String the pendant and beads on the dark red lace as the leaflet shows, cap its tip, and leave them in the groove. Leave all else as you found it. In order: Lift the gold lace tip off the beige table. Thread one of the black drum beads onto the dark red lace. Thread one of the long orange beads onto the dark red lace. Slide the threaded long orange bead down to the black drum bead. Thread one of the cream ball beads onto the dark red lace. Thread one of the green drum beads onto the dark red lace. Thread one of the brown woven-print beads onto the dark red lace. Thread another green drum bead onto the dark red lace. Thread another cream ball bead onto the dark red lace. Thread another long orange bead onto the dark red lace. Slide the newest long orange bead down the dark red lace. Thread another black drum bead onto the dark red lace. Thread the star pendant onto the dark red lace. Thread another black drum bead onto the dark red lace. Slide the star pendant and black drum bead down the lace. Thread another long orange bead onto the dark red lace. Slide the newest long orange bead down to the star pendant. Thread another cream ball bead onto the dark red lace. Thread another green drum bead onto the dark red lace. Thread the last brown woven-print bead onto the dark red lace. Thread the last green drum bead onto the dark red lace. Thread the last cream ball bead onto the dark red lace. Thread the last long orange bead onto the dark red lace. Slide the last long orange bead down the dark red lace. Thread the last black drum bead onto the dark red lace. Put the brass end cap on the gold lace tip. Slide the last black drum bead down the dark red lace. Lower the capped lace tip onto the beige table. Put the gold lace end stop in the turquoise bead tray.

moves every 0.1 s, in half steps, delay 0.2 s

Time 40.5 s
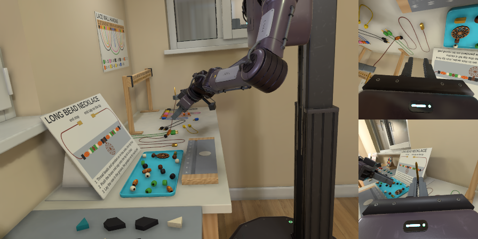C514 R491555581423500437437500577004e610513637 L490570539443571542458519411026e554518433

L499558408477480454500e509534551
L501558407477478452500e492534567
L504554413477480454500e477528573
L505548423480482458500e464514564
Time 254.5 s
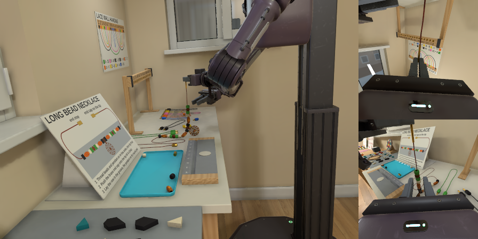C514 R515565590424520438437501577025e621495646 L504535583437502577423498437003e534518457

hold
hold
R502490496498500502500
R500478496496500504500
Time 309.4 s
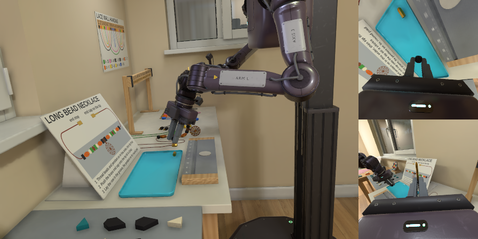C514 R508533580422500437437501578004e622489648 L488577492459591501563529428017e580530443

L516456563499526528500e438438438
L515456555499522526500e428448461
L515458551499520526500e424460483
L517460551496520524500e424478507
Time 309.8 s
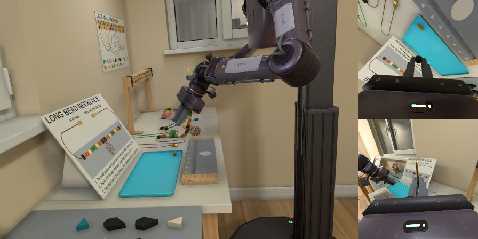C514 R508533580422500437437501578004e622489648 L492566507441580510538539416017e569515423

L517458553496520524500e428494529
L518456557497520526500e432508547
L518456557497522528500e438514560
L521450568495526533500e456530567
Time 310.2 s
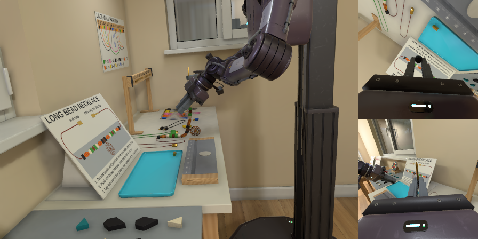C514 R508533580422500437437501578004e622489648 L495556520429568520516543411017e553509424

L526438582496530537500e495550569
L529430590496532541500e528556560
L531428589494532543500e543550548
L533430591494534541500e536538539
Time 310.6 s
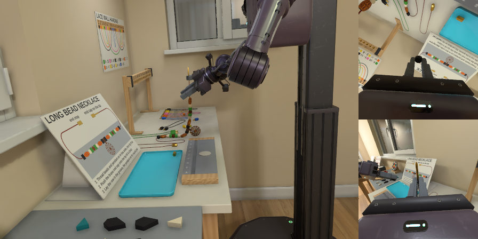C514 R508533580422500437437501578004e622489648 L500544537420549535486541410017e544516437

L533430591496534541500
L531430591498534540500
L531432589496534541500
L528442582496532537500
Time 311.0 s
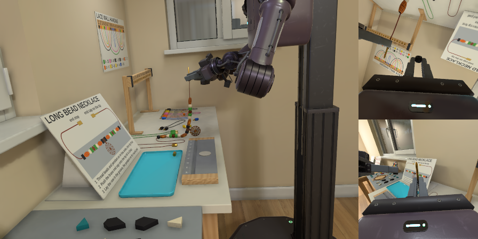C514 R508533580422500437437501578004e622489648 L507529557419525554453527416017e551525447

L521450574497530532500e454482523
L506468562497526526500
L489488547496520522500
L483498532498514516500
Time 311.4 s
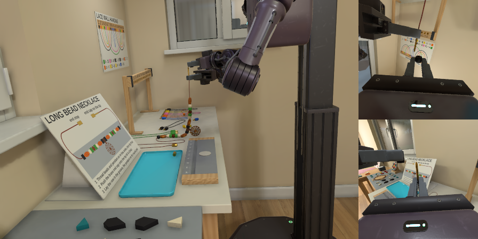C514 R508533580422500437437501578004e622489648 L512516576430506571430509429017e543523454

L488500517499508508500
L495500507500504504500
hold
hold
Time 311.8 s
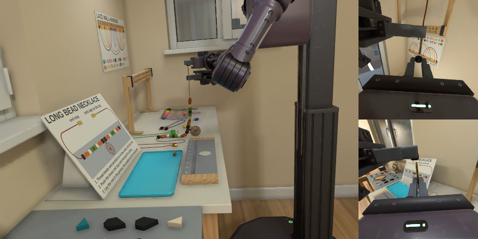C514 R508533580422500437437501578004e622489648 L509516583436500577423500436017e537520456

hold
hold
hold
hold
L500506496
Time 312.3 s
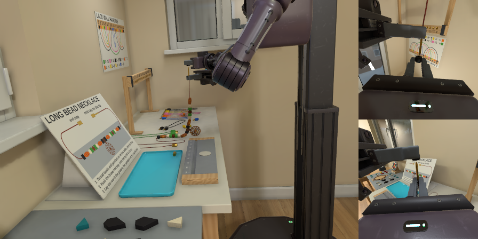C514 R508533580422500437437501578004e622489648 L509516583436500577423500436017e537519456

L500512496
L502516496
L502514498
L502508498
